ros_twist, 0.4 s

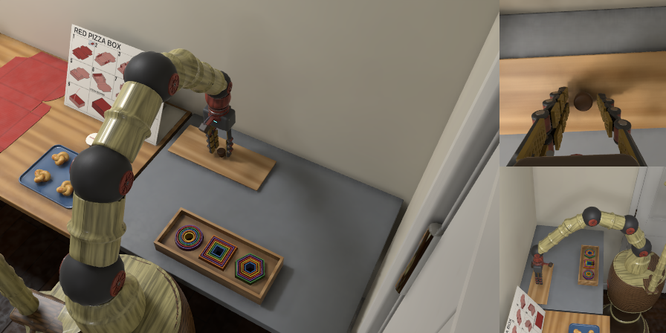R 684 -7 47, -1 0 -100, -16 -99 1, 44. Base. Camera -272 -452 1253, 59 21 -78, 34 -94 0

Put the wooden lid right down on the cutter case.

twist: {linear: {x: -0.002, y: 0.000, z: -0.013}, angular: {x: 0.00, y: 0.01, z: 0.00}}
gripper: {position: 0.021}
cmd_vel: {linear: {x: 0.000, y: 0.000}, angular: {z: 0.000}}
